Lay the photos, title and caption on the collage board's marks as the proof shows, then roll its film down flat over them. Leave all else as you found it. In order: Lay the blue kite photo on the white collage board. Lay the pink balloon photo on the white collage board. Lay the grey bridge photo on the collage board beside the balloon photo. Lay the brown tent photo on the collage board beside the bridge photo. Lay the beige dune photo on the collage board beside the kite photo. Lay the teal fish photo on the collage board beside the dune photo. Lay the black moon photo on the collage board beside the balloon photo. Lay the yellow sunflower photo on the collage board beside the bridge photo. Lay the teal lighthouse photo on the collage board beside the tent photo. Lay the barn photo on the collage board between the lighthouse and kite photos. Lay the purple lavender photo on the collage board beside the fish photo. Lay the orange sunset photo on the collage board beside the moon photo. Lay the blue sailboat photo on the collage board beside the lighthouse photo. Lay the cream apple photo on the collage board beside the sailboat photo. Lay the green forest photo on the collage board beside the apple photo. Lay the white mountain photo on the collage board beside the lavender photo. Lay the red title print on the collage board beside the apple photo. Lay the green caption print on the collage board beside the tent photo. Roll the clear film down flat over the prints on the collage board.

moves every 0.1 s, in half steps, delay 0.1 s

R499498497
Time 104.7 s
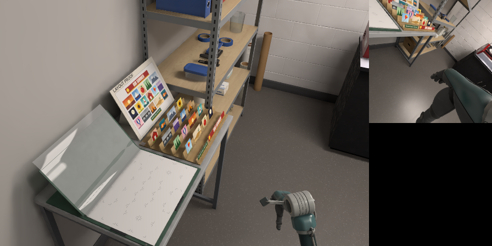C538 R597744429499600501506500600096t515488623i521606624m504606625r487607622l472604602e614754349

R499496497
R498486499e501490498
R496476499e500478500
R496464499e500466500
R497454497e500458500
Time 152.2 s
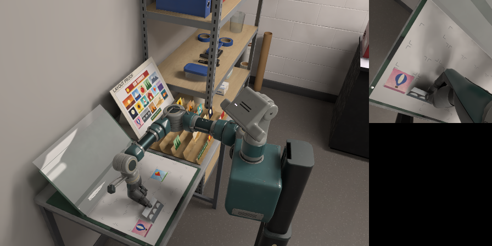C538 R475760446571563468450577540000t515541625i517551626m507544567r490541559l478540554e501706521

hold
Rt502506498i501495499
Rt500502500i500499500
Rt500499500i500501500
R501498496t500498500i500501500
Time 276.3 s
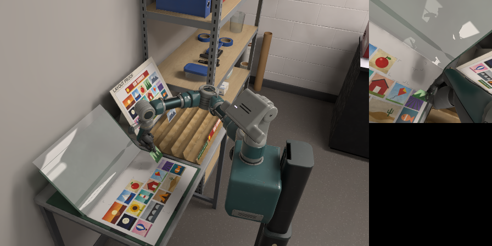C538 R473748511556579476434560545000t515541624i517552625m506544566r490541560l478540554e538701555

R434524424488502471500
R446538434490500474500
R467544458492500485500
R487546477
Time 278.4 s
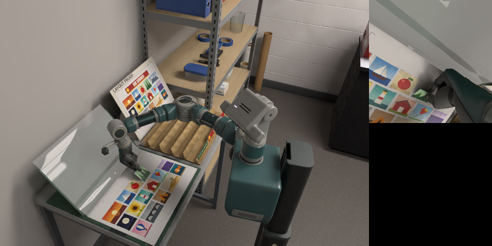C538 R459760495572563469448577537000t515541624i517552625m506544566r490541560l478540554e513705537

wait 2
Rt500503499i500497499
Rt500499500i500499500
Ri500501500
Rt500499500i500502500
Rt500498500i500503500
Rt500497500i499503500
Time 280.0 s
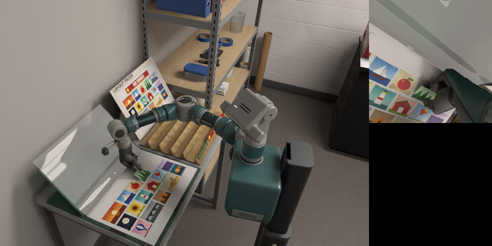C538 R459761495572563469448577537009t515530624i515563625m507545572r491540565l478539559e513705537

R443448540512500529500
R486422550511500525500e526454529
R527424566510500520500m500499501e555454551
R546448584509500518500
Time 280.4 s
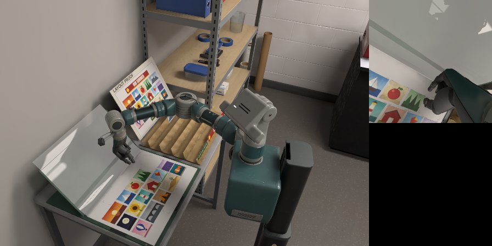C538 R451749505560576474436564542009t515530625i515564625m507544574r491540565l479539560e518696542

R548478599506500514500
R544490605506500514500
R543498606506500514500
R544498605506500514500
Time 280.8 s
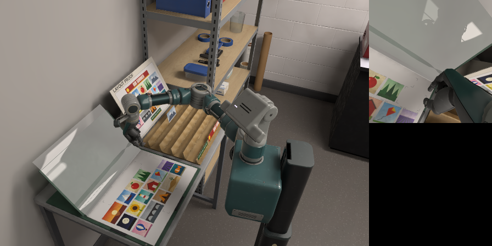C538 R460745526550584478429554545009t515530625i515563625m507544574r491541565l479539560e535696554

R546498605506500514500
R546496605508500515500e583498529
R546498605508500515500
R546496605508500515500
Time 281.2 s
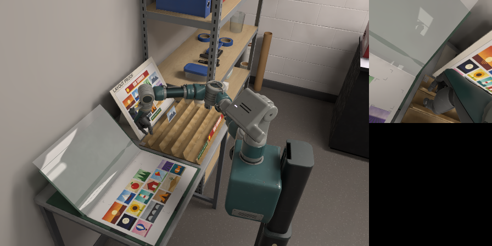C538 R468745546542589481425546547009t515530625i515563625m507544574r491541565l479539560e548696559

R546498605506500514500
R545498607506500514500
R545498607506502513500
R545498607508502515500
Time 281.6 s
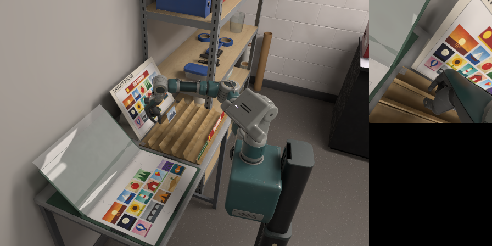C538 R477745568533593485420536549009t515530625i515563625m507544574r491541565l479539560e564697562

R544498605508500515500
R546498605508500515500
R543508596506500514500
R543528583506500513500
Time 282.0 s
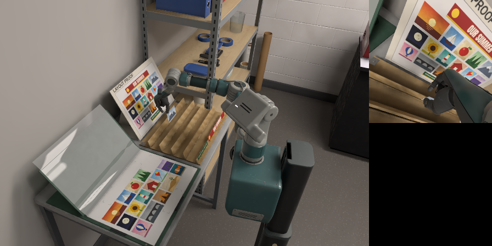C538 R485745591523597489417525551009t515530625i515563625m507544574r491541565l479539560e575698562

R532542557506500508500
R520546523
R508536501
R504516495
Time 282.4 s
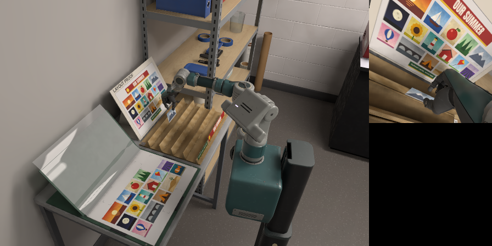C538 R492753604517598492416519551009t515530625i515563625m507544574r491541565l479539560e580699562

hold
hold
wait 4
R499498496
hold
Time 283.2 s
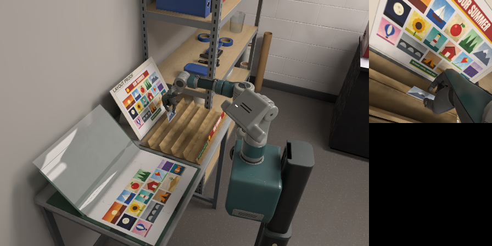C538 R492755604517598492416518551009t515530625i515563625m507544574r491541565l479539560e580699562

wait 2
Rt500506500i500495500
hold
Ri500495500
Rt500505500i501494500
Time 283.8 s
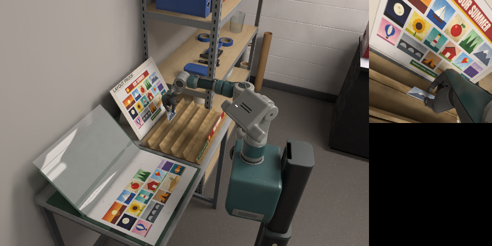C538 R491755604517598492416518551003t515534625i515560626m507544574r491541565l479539560e580699562

Rt500505500i501495500
Rt500505500i501494500
Rt500505500i500495500
Rt500503499i500497499
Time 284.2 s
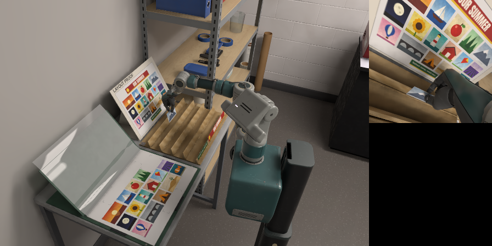C538 R492755604517598492416518551000t515539625i516554626m507544574r491541565l479539560e580699562

R503484497t501505498i501495498m500500497r499500498l500500497
R504458493i501498498r499500497
R500442473499500497500t501510498i501495499m500500497l501500497
R492444441495500490500m500500497r500500497l501501498
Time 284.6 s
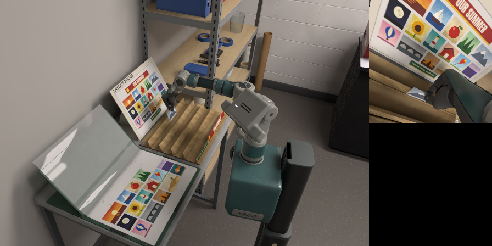C538 R492752603517598492416518551000t515538625i517550625m507544572r490540564l478539558e581699562

R478460411493500483500m500500497l501501498e470490503
R469482395490500478500i501493498m500500497r500501498
R465496388491500476500m500500497r500501498l500500498
R467504386489500475500
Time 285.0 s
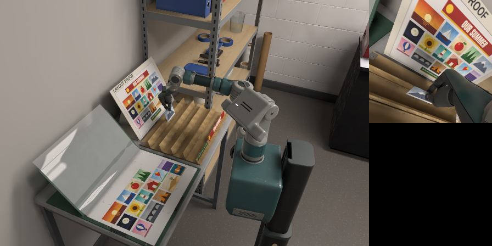C538 R488743588526596488419529550000t515542625i517553626m507544569r490541561l479540555e576697562

R468504385489500475500l500500499
R468502385489500475500
R465502386491500476500
R465502386491500476500
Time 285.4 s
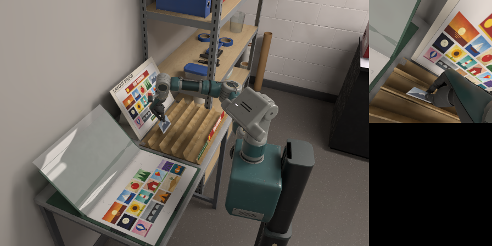C538 R482744564543589481425546548000t515541625i517552626m507544567r490541560l478540554e563698562

R467504386489500475500
R467508386489500475500
R469512387489500475500
R469520387491500476500
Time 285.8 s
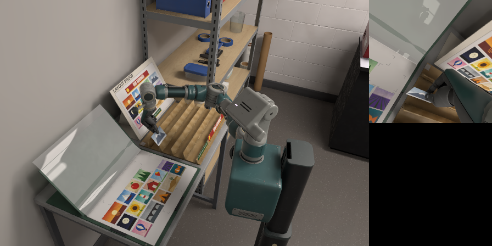C538 R475745541557578475435562544000t515541625i517552626m507544567r490541560l478540554e545700558

R471528394490500478500e423480465
R476540406490500480500e430482463
R484544434494502486500
R493554462
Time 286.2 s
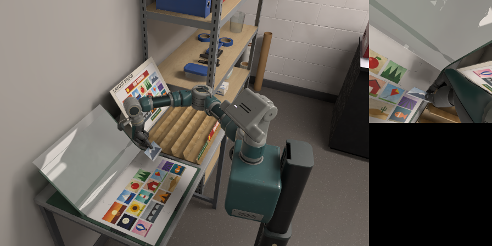C538 R470750519569566471446574539000t515541625i517552626m507544567r490541560l478540554e529699550

R499542485
R502520494
hold
hold
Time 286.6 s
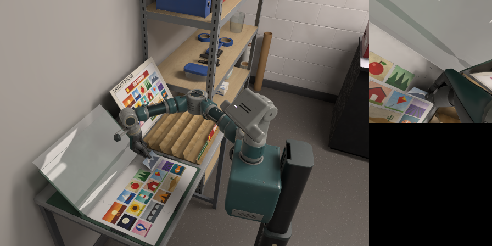C538 R469759514571563469449577539000t515541625i517552626m507544567r490541560l478540554e525703548

hold
R500504500503500499500
R502510501
R503508499503502499500
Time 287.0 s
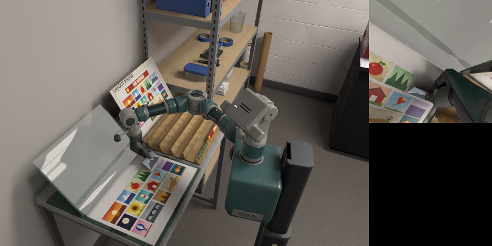C538 R468759514571563470449576539000t515541625i517552626m507544567r490541560l478540554e525703548

hold
hold
R499498497
hold
Rt502508497r500501499
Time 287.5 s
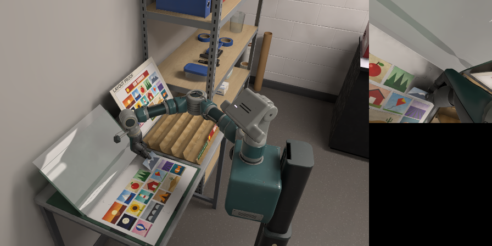C538 R468760515571563470449576540000t515541625i517552626m507544567r490541560l478540554e525703547

R501500498
hold
hold
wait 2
Rt501506498i500495498
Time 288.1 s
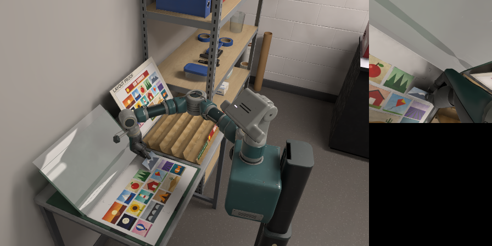C538 R468760515571563470449576540000t515541625i517552626m507544567r490542559l478540554e525703547

Rt500502500i500498500
Rt500499500i500501500
Ri500502501
Rt500498499i500502500
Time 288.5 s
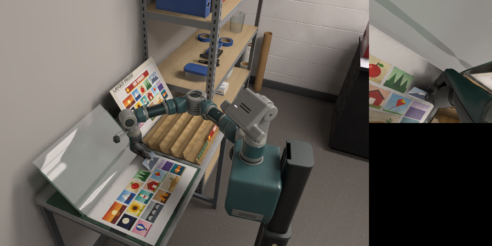C538 R468760515571563470449576540000t515539625i517553626m507544567r490542559l478540554e525703547

Rt500498500i500502500
Rt500495500i499506500m500500501r500500501l500500501
Rt500490500i498511500m500500504r500498503l500499502
Rt500492500m500500503r500498504l500499504
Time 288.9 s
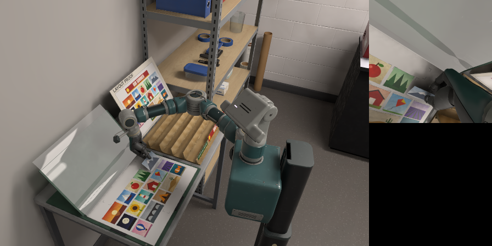C538 R468760515571563470449576540000t515536625i516557626m507544567r490542559l478540554e525703547

Ri499506500l501499504
Rm500500502r500499503l501500503
Rr500500502
Rm499500502r500500502l500500501
Rm499500502r500500502l500500501
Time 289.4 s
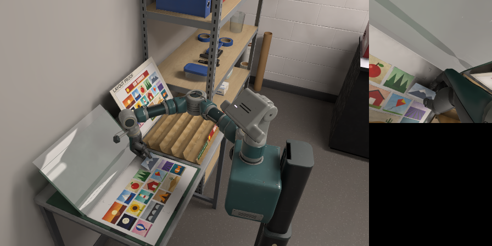C538 R468760515571563470449576540010t515529625i515564626m507544571r490540564l479539559e525703547

R496496501501502503500m500500502
R463484516506502513500m500500502
R437466532511500525500
R464438541512498527500m500500501
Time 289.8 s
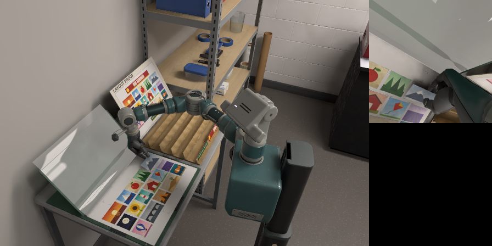C538 R463758517567568471446572543010t515529625i515564626m506543573r490540566l479539559e524703547

R514422547512500523500
R562434554508500520500e585468550
R586462559507500517500
R596484560506500514500
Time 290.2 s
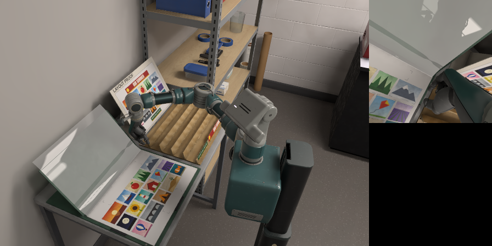C538 R467746528556580477435559547010t515529625i515564626m506543574r490540566l479539559e533696552

R596492560504500514500
R597498559505498512500
R597498559505498512500
R597498557506498513500
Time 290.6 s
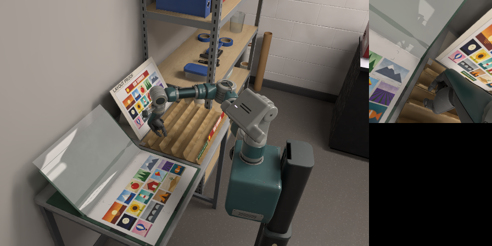C538 R486745541547586480429550549010t515529625i515564626m506543574r490540566l479539559e558697561

R599498559506500513500
R599498559505500512500
R599496559504500514500
R599498559506498514500
